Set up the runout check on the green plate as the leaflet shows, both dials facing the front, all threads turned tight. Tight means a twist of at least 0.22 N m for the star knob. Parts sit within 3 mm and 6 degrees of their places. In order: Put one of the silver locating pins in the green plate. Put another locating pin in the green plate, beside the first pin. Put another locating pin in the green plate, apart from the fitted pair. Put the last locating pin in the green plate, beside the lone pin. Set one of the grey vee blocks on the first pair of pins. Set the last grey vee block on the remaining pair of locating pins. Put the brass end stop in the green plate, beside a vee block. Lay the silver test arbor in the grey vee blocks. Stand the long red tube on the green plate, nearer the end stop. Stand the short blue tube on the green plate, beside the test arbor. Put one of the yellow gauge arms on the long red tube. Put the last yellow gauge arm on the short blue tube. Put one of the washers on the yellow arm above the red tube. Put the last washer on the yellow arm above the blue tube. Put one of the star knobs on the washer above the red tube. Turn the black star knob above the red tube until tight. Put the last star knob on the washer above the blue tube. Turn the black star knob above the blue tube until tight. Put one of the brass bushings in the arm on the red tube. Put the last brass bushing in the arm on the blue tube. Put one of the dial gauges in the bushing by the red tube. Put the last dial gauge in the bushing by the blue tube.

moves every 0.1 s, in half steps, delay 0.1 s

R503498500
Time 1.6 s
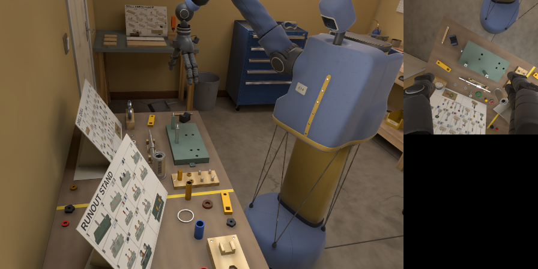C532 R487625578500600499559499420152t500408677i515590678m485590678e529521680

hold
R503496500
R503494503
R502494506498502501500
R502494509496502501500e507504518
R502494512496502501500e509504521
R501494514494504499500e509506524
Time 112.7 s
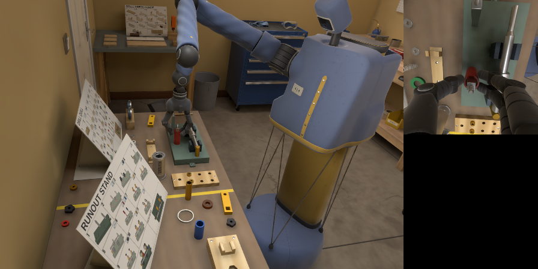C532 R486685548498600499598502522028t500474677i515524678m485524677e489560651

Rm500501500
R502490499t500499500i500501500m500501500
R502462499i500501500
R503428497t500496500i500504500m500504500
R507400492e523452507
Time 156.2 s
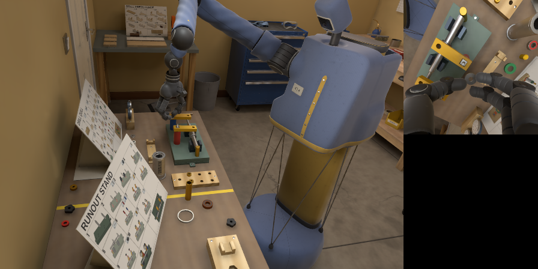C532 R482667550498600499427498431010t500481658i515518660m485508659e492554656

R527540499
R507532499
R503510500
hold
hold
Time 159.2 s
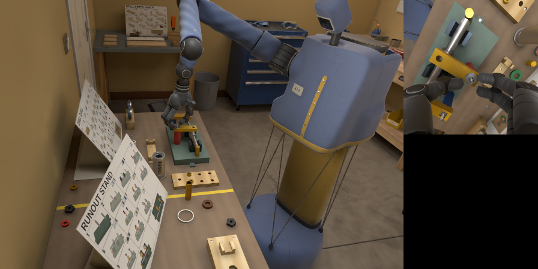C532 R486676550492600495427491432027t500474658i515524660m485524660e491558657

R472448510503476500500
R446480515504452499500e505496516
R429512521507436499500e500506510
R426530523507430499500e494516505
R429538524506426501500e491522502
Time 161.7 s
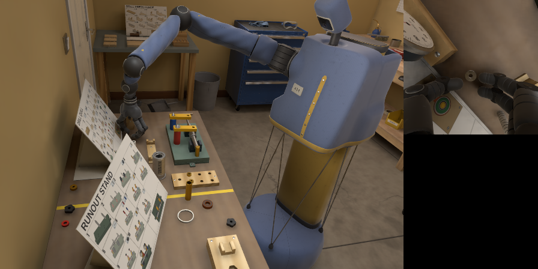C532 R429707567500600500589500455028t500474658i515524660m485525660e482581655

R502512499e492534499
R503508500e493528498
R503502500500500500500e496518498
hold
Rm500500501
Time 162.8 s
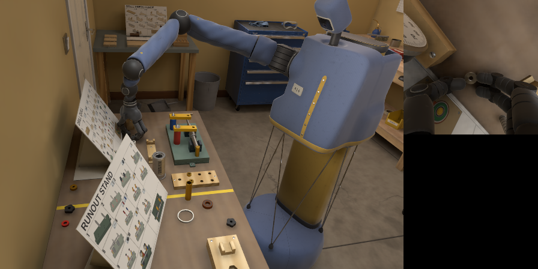C532 R429710567500600500589500455017t500480659i515519660m485519660e482585655

Rt500497500m500495500
Rm500495500
Rt500498500i500501500m500495500
Rm500495500
Rm500495500
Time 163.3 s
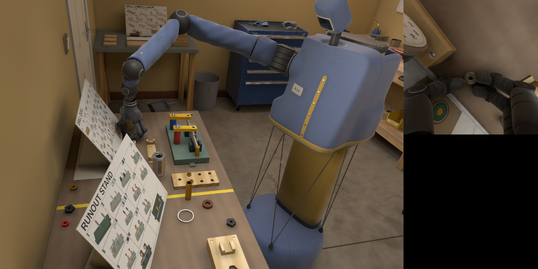C532 R429710567500600500589500455015t500478658i515518660m485512660e482585655

Rt500501500m500499500
Rt500504500i500498500
Rt500505499i500497499m500500499
hold
Ri500496499m500499500
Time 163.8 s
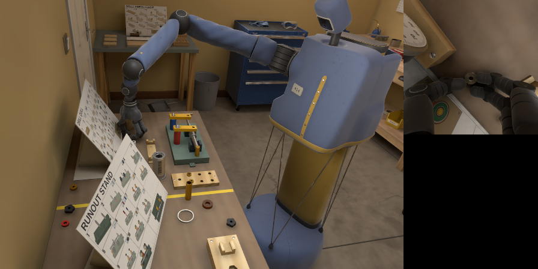C532 R429710567500600500589500455011t500480658i515518660m485509659e482585655

Rt500503499m500499500
hold
Rm500499500
R504496499
R504480499
R504456499
R517432502
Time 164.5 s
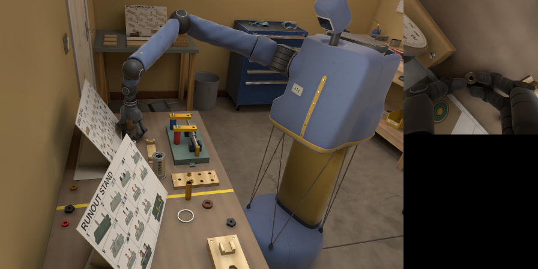C532 R429706567500600500589500455010t500480659i515518660m485508659e482584656

R535420508
R556418512e516466533
R570420513e519466536
R575424514e520472541
R577426515e520478541
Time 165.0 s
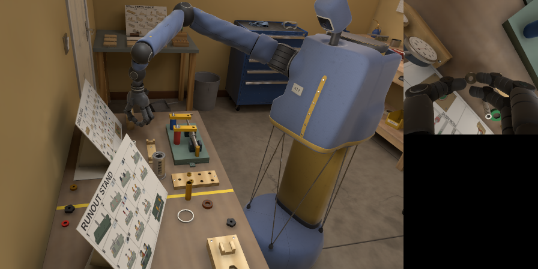C532 R441687570499600500589501455010t500480659i515518660m485508659e487575667

R579428516500500497500e521478542
R582430516e521478539
R588442517
R595460519
R593486520e521478529
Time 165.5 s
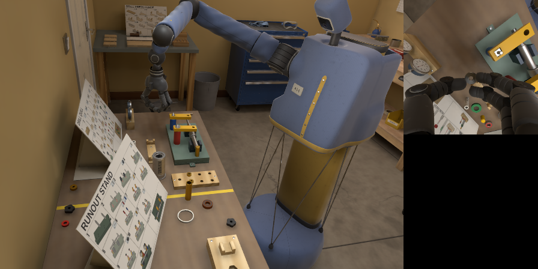C532 R466670575499600499589501455010t500480659i515518660m485508659e493570679

R585508516e526456523
R560528511500500497500e516474510
R531540506e501506507
R510532502
hold
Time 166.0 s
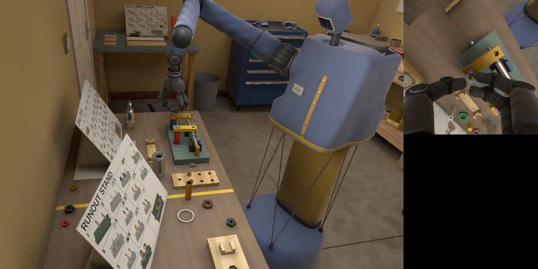C532 R478676578500600499589500455010t500480659i515518660m485508659e496565682

hold
hold
hold
hold
R503500500501500502500
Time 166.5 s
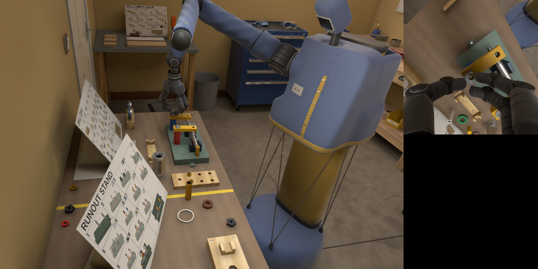C532 R478677578500600499589499455010t500480659i515518660m485508659e496565682

R503502500504500505500
hold
R503500500
R503502500
R503506500
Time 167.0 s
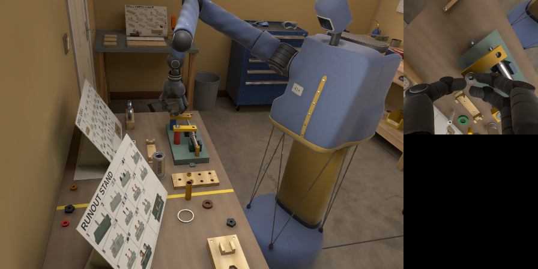C532 R478678578498600501589502455010t500480659i515518660m485508659e496565681

R503514500
R503518500t500503499i500496499m500499500
R504512499
hold
hold
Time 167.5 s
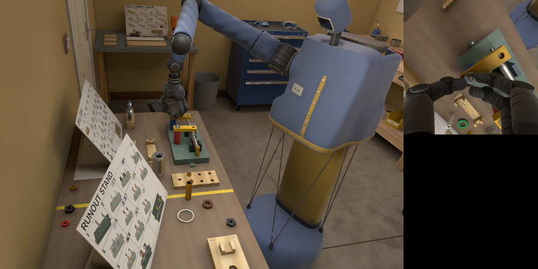C532 R478681578498600501589502455008t500481658i515517661m485507659e495567680

R502496499
hold
hold
hold
R502498499
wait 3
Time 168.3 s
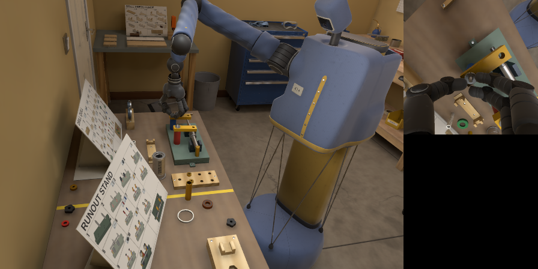C532 R478681578498600501589502455008t500482659i515517661m485507659e495567680

Rt500501500i500499500
Rt500499500i500501500m500501500
Rt500497500i500502500m500503500
Rt500496500i500504500m500504500
Rt500495500i500505500m500505500
Rt500493500i500506500m500513501
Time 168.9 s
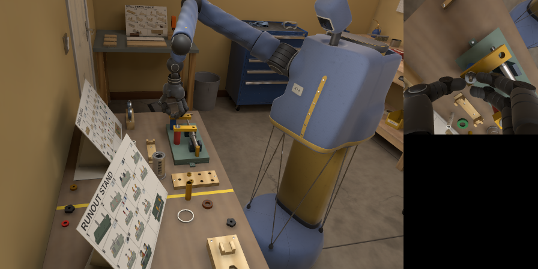C532 R478681578498600501589502455017t500477658i515522661m485512659e495567680

Rt500494500i500502499
hold
Rt500501500
R503490497t500499500i500503500m500505500
R505462496t500496500i500507500m500508500e508484504
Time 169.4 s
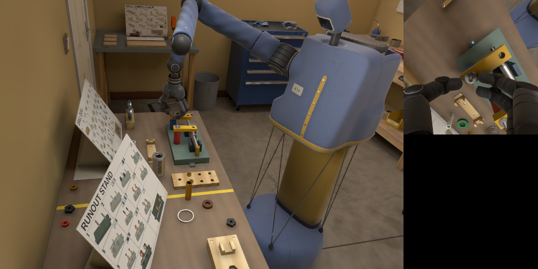C532 R478681578498600501589502455027t500473658i515523660m485523660e495567680

R508432488500496500500e512470498
R525424452500480500500m500505500e504456463
R542436412502462499500e493448424
R552456386502448499500e487448395
R556474378502438499500e487456385
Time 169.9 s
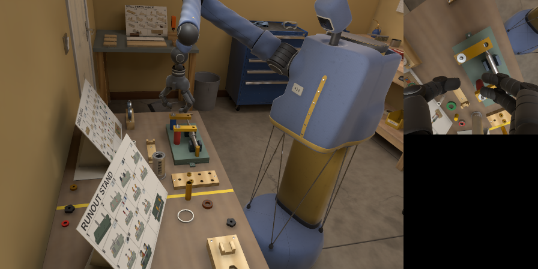C532 R486665562498600501598502479039t500469658i515530660m485530660e495554666

R559492376502432499500e488466379
R560504377500430497500e489476375
R560516377499426498500e492484375
R559524376499424498500e494492371
R559528376499424498500e500498372
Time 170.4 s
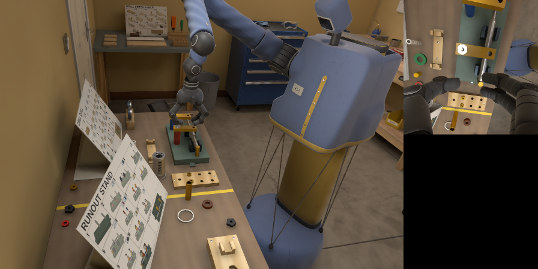C532 R501668528498600502590501544039t500469658i515530660m485530660e494545629

R558530377499422498500e507502371
R559530378499420498500e513504372
R559530378497420497500e518506373
R558528377497420497500e527508373
R558530377499422498500e534512373
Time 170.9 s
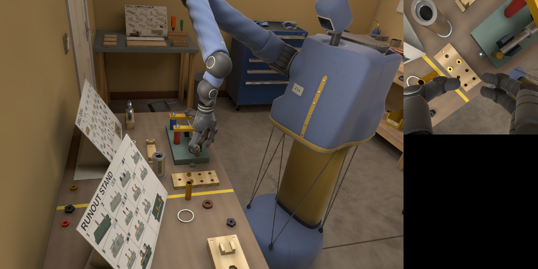C532 R518677492500600502529498596039t500469658i515530660m485530660e500545592

R558530377497424500500e541514375
R558530377497424500500e545516377
R559530376497426500500e553518378
R558530377499430498500e560520380
R556532378499434498500e564524385
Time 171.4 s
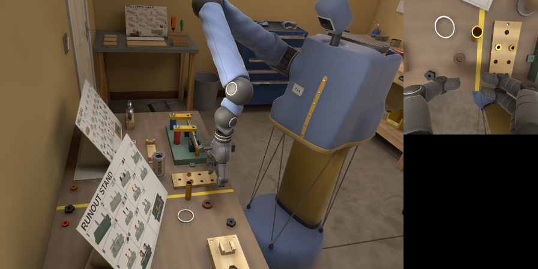C532 R534686458500600502462498592039t500469658i515530660m485530660e515547557

R554534379496440498500e566528391
R548538394497450500500e562534404
R538542416497462500500e550540421
R524548447496476501500
R510548474496490501500
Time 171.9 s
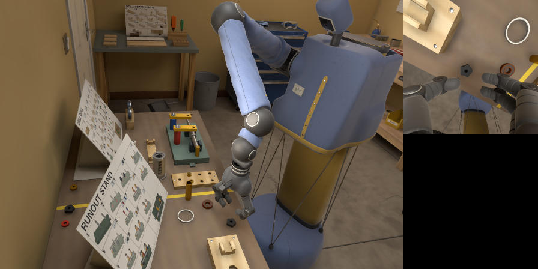C532 R544698436500600501431499573039t500469658i515530660m485530660e530555533

R502532493
R500510500498500501500
hold
hold
R500498500
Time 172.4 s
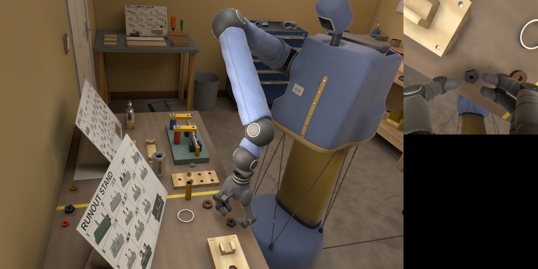C532 R544701436500600500431500572039t500469658i515530660m485530660e530558532

hold
R498500501
hold
hold
hold
R503506497e492520496
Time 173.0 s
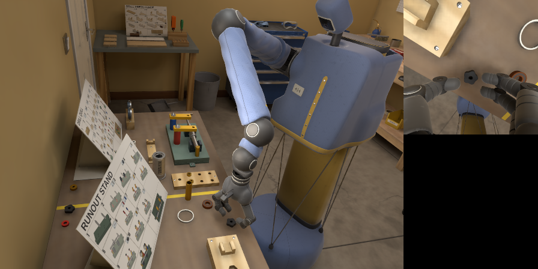C532 R544701436500600500431500572039t500469658i515530660m485530660e530558532

R505516496500498500500e486532496
R504530499e479548493
R503536500
R503528500
R504514499
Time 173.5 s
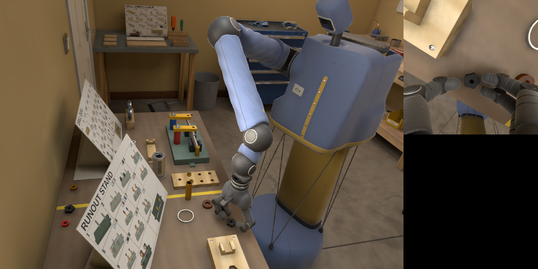C532 R544708435500600501431500572039t500469658i515530660m485530660e527567530

hold
hold
Rt500507500i500496500m500496500
Ri500489500m500488500
Rm500489500
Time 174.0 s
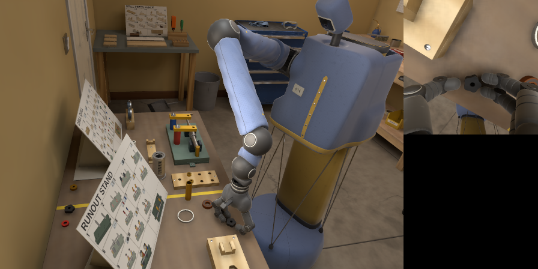C532 R544709435500600500430500572033t500472658i515528660m485528660e527567530

Ri500495500m500495500
Rt500498499i500500499m500500499
Rt500500499i500499499m500499499
Rt500503498i500498498m500498498
Rm500497499
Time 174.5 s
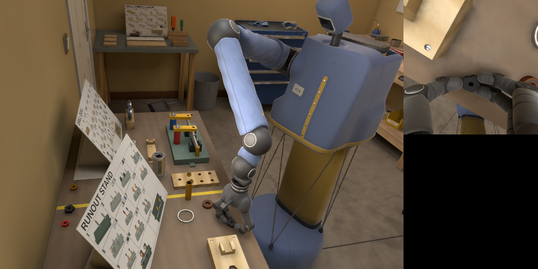C532 R544709435500600500430500572026t500473658i515522660m485522660e527567530

Rt500505499i500496499m500496499
hold
Rm500496499
Ri500496499m500495499
Rt500505498
